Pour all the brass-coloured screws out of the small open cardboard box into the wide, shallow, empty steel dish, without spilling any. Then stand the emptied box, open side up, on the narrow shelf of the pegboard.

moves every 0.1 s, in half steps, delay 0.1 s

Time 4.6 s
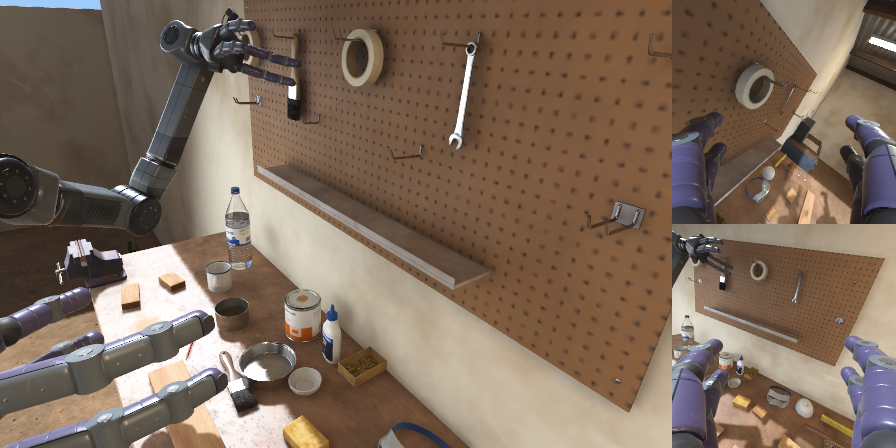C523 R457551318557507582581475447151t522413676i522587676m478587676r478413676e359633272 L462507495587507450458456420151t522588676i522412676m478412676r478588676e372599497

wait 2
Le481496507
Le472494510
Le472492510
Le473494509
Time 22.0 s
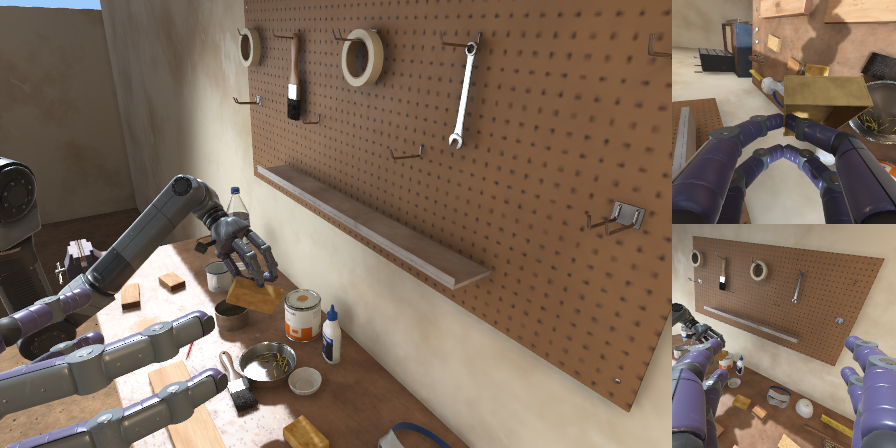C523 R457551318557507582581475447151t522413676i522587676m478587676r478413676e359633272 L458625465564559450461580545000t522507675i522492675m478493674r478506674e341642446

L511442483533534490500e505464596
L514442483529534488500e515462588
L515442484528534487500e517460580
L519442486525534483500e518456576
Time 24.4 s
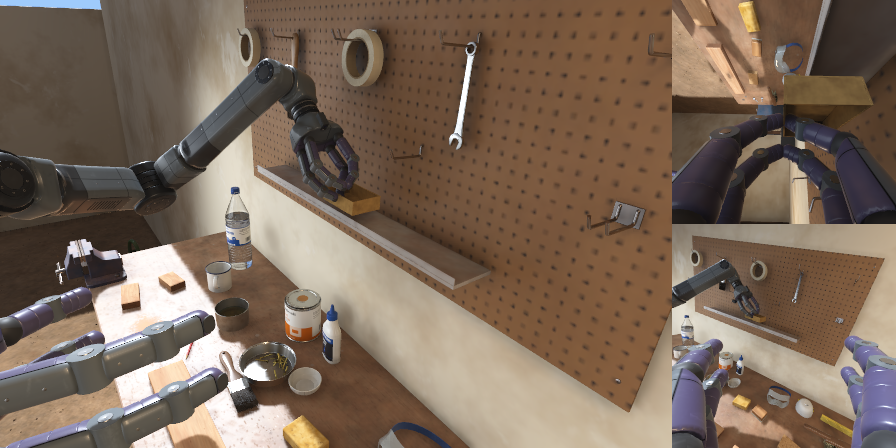C523 R457551318557507582581475447151t522413676i522587676m478587676r478413676e359633272 L501569460541567439583500556000t522507675i522492675m478493674r478506674e384585499

hold
hold
L507500504
L517500511
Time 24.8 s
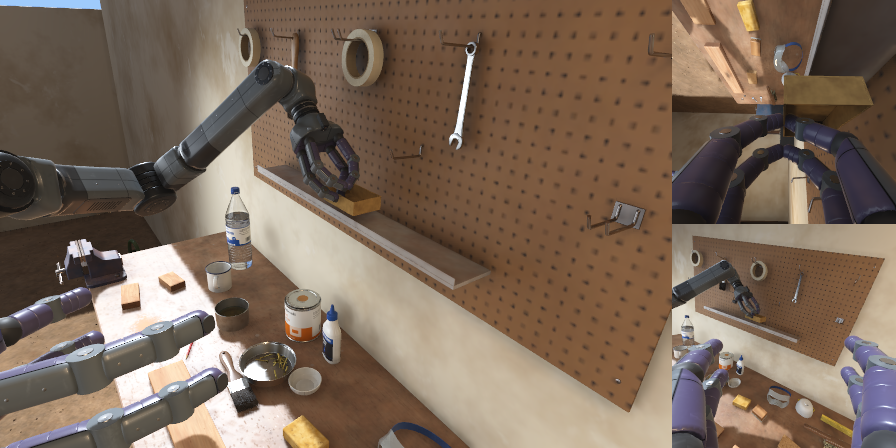C523 R457551318557507582581475447151t522413676i522587676m478587676r478413676e359633272 L501569460542567439583500556000t522507675i522492675m478493674r478506674e384585499

L522500517e507478504
L527504520
L529512521
L529520521498498499500
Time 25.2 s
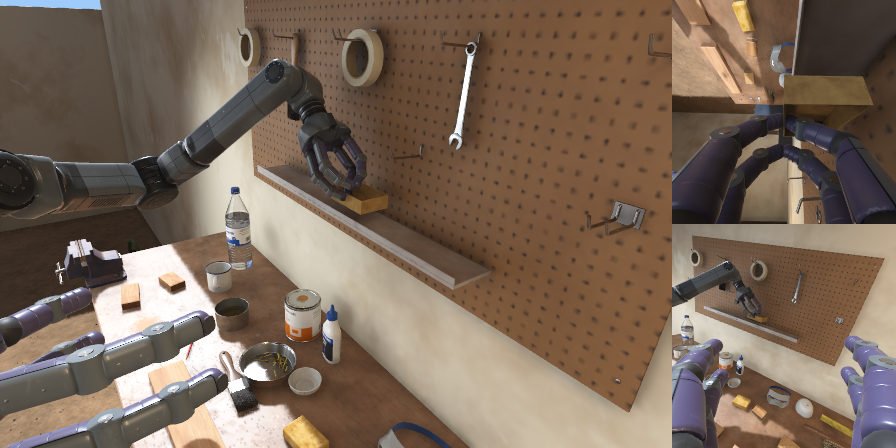C523 R457551318557507582581475447151t522413676i522587676m478587676r478413676e359633272 L507570464541567439583500556000t522507675i522492675m478493674r478506674e387581499

L521528516
L512534508
L505532503
L502526501
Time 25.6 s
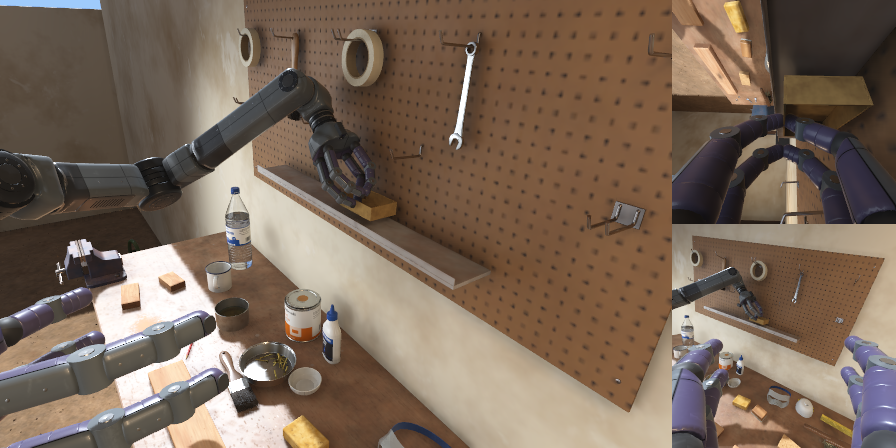C523 R458552318557507582581475447151t522413676i522587676m478587676r478413676e359633272 L511577467542567438582501557000t522507675i522492675m478493674r478506674e387583498

L500520500
L498514499
hold
L500504500
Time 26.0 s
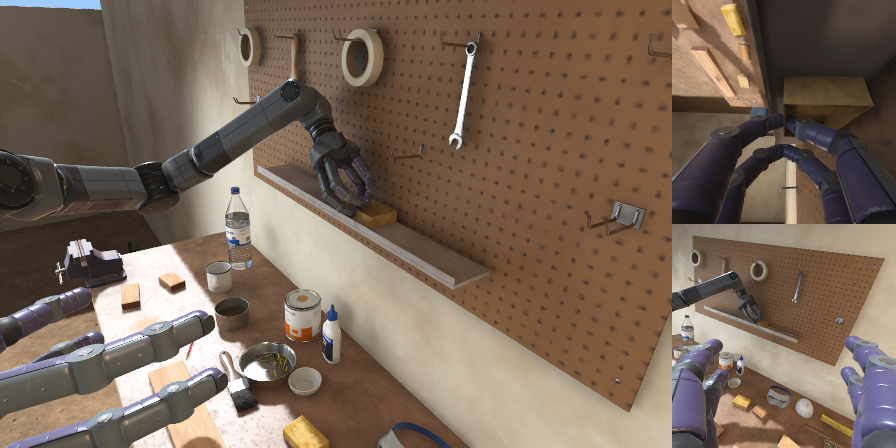C523 R457551318557507582581475447151t522413676i522587676m478587676r478413676e359633272 L511580467542567439582500557000t522507675i522492675m478493674r478506674e386585498

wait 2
Lt500484492i500524488m500523488r500477488
Lt500494498i500509497m500508497r500492497
L501502498t500501500i500499500m500499500r500501500
Lt500502500i500498500m500498500r500502500
Lt500503499i500497499m500497499r500503499
L500502500t500504499i500496499m500497499r500503499
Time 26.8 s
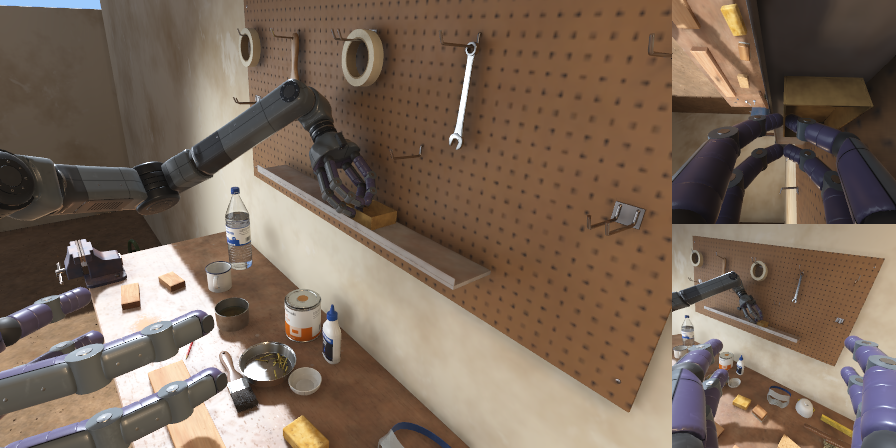C523 R457551318557507582581475447151t522413676i522587676m478587676r478413676e359633272 L511581467542567439582500557001t522510675i522490675m478491675r478509675e386585498

Lt500513500i500486500m500488500r500513500
Lt500520501i500476500m500479501r500521501
Lt500526502i500464501m500473502r500527502
Lt500519501i500462501m500479501r500521501
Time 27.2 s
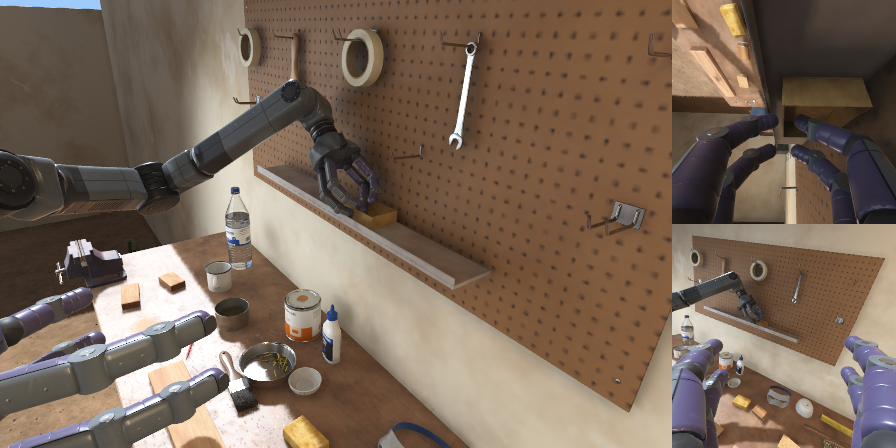C523 R458551318557507582581475447151t522413676i522587676m478587676r478413676e359633272 L511580468542567439582500557037t522530676i522474674m478472675r478528675e386584498

hold
Li500497501m500494500r500506500
Li500508501
Li500510501
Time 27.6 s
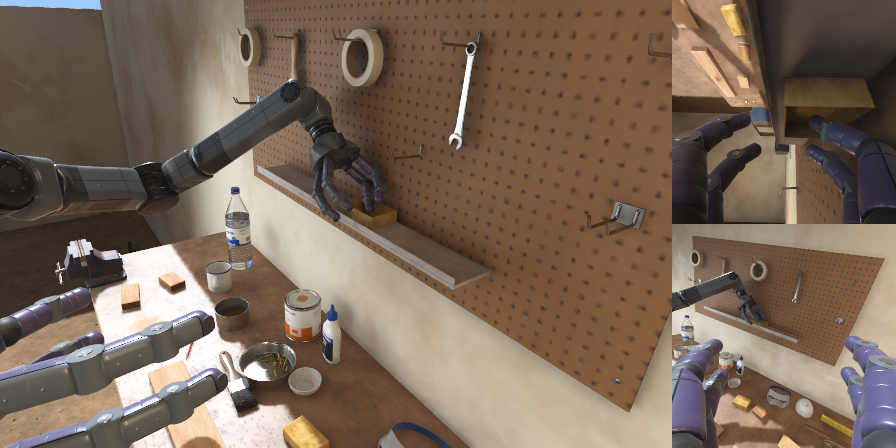C523 R458551318557507582581475447151t522413676i522587676m478587676r478413676e359633272 L511581467542567439582500557068t522541676i522453676m478460676r478540676e386585498

L498494499
L493480496i500503500
L487466491
L471460486501496498500
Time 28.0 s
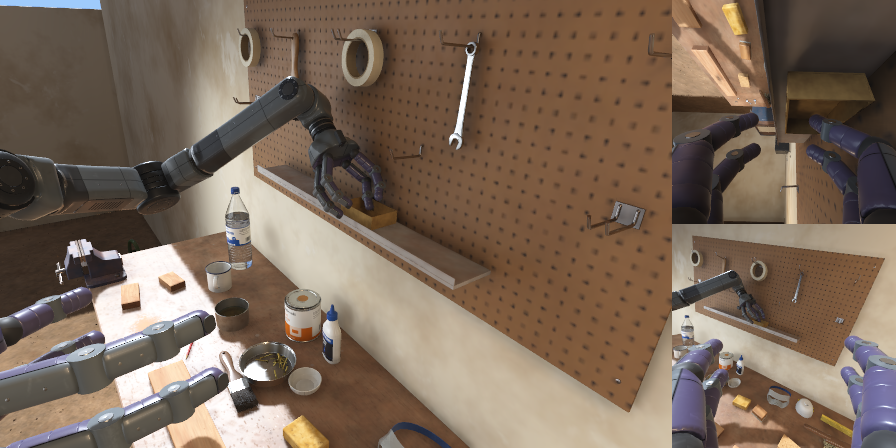C523 R458551318557507582581475447151t522413676i522587676m478587676r478413676e359633272 L510577466542567439582500557063t522541676i522459676m478459676r478541676e386584498

L453460477500492500500
L443468470500482500500e468540498
L440478468500470500500e465562487
L436486466501466503500e463566483
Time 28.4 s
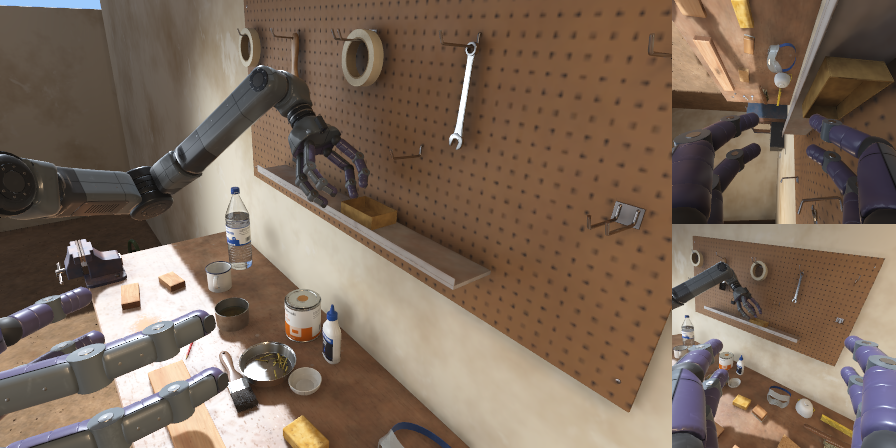C523 R457551318556507582581475447151t522413676i522587676m478587676r478413676e359633272 L498570461551566446573500569062t522541676i522459676m478459676r478541676e379592498

L435490465501468503500e463558483
L435494468500474500500e466550483
L439496470500480500500
L450498475499490502500
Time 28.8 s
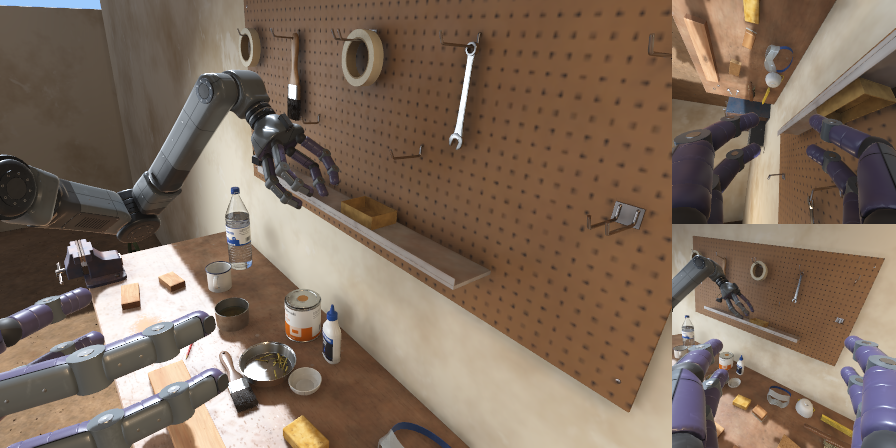C523 R457551318556507582581475447151t522413676i522587676m478587676r478413676e359633272 L484568454562566458556499583062t522541676i522459676m478459676r478541676e371604494

L463500481499496502500
L480502490
hold
hold
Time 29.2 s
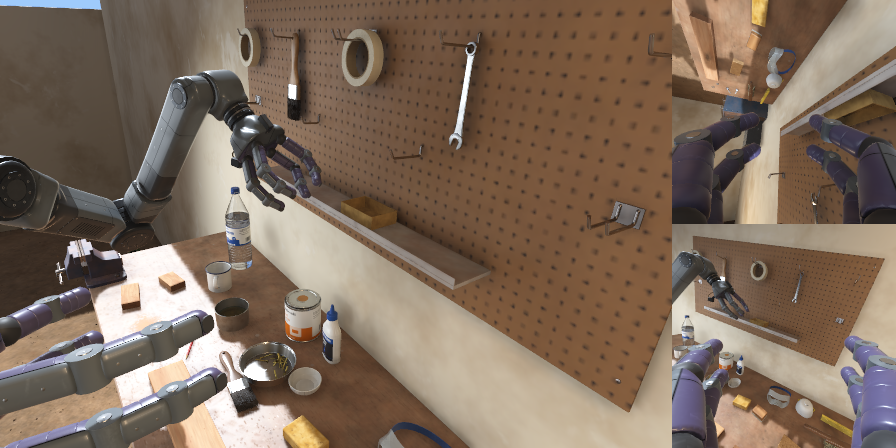C523 R457551318557507582581475447151t522413676i522587676m478587676r478413676e359633272 L479568452563566459555500584062t522541676i522459676m478459676r478541676e369607492

hold
hold
hold
hold
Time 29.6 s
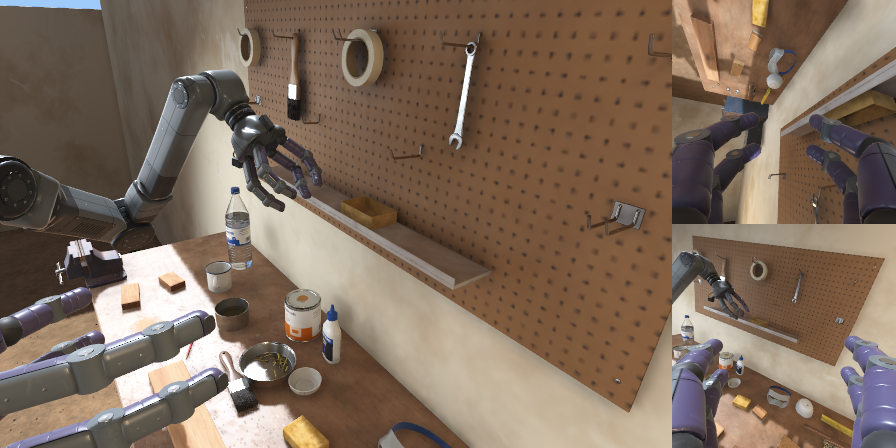C523 R457551318557507582581475447151t522413676i522587676m478587676r478413676e359633272 L479568452562567459555500584062t522541676i522459676m478459676r478541676e369607492

hold
hold
hold
hold
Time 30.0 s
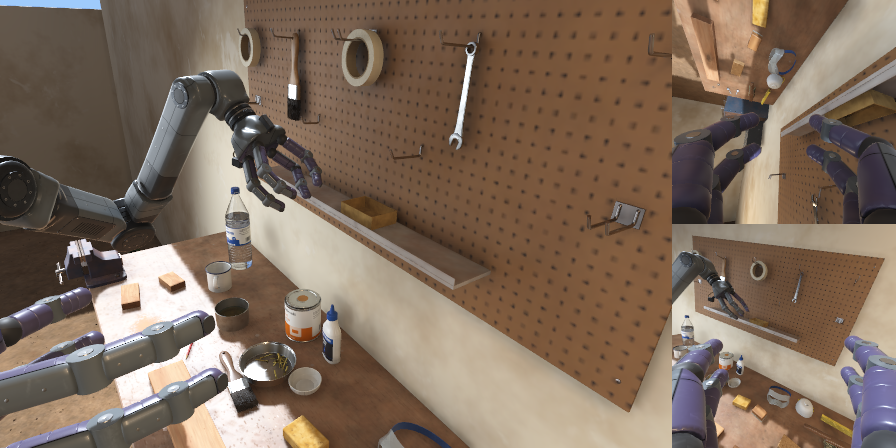C523 R457551318557507582581475447151t522413676i522587676m478587676r478413676e359633272 L479568452562567459555500584062t522541676i522459676m478459676r478541676e369607492

hold
